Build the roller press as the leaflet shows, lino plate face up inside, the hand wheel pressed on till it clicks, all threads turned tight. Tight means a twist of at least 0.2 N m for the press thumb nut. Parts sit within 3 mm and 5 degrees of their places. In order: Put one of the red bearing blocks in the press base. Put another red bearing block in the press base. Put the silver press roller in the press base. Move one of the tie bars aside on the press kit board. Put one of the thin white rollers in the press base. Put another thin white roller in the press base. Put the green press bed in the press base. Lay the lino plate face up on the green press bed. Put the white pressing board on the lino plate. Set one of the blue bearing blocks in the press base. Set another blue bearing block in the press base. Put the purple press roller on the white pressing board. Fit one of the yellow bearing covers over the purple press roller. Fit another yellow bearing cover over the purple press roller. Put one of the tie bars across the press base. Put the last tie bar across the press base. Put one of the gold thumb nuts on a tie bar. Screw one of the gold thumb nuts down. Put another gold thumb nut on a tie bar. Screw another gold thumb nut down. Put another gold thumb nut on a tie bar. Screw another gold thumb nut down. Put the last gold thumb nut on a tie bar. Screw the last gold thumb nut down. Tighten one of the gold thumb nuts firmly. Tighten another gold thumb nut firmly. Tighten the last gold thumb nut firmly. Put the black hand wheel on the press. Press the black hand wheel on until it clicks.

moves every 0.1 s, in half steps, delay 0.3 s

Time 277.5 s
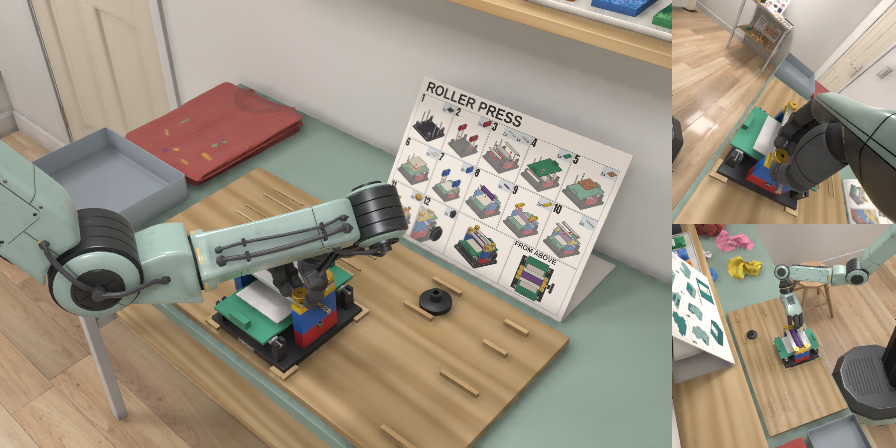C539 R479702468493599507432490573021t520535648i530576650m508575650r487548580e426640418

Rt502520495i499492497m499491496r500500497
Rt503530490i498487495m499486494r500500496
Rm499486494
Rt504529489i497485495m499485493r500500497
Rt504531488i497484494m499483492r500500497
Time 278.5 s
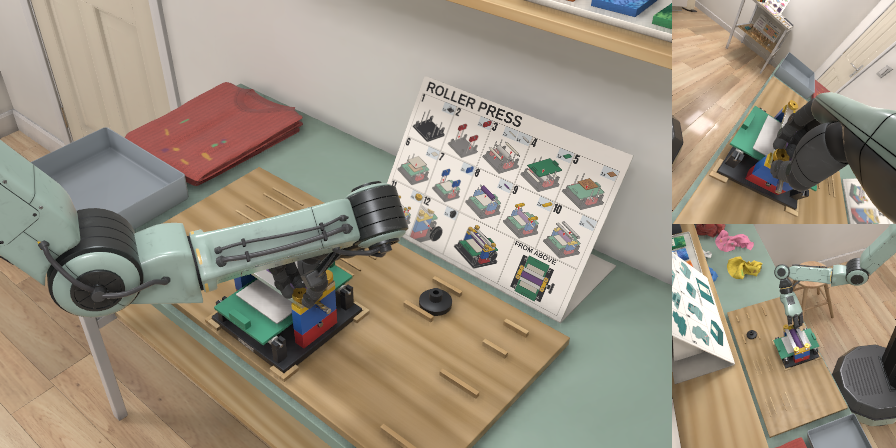C539 R479702468493599507433490574014t520538648i531572649m507571649r487549574e426640417

R498500500500562500500
R498500500500560498500
R498500500500560498500r500501498
R498500500500560498500
R498500500500562498500
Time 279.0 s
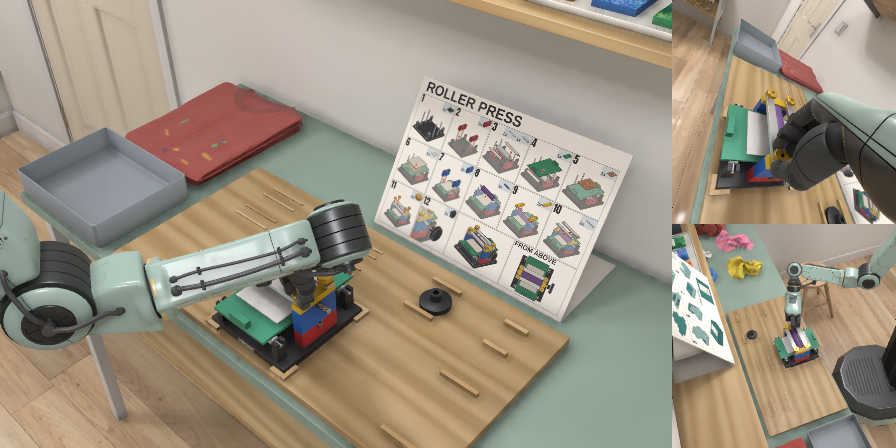C539 R479702468497600509474491596014t519539648i531572649m507572649r487550569e411647411

R498500500502562500500
R498500500502560500500
R500500500500558498500
R500500500500558498500t508531488m499482492r500501500
R500500500500556498500
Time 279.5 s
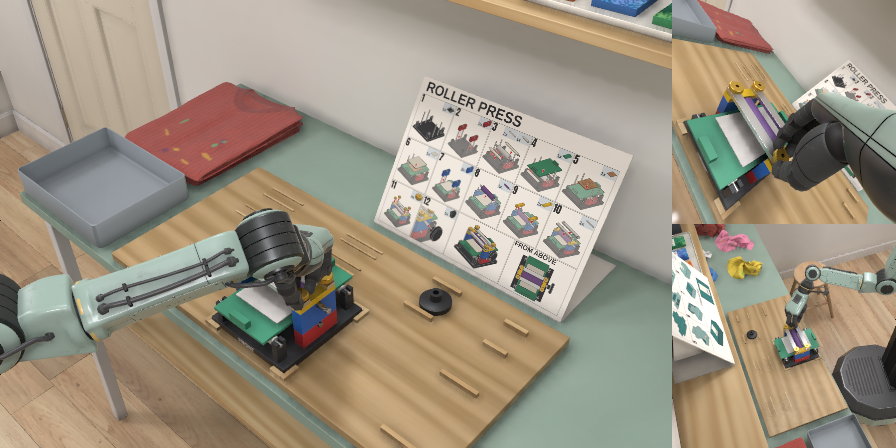C539 R478702468502600509530491595015t517539648i531572649m508573650r487551567e391652406

R500500500500552498500t511531488i497487495m499480490
R502500498500548500500
R500498500500542500500t511527490i497489496m500483492
R500500500498536500500t511530488i497487495m499482491
R500500500500522500500
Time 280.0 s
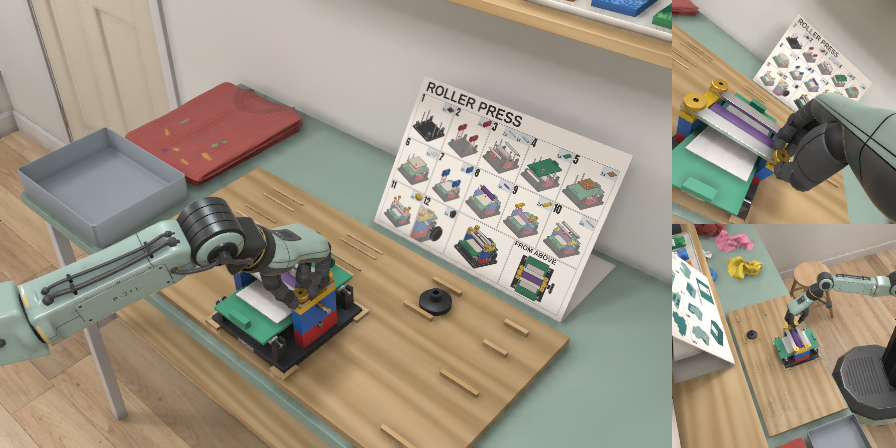C539 R478702468507600507574490567013t514539647i531571649m507573650r487552567e378653402

R500500498500510500500t513530488
hold
hold
R500498498500514500500
R500498498500526500500
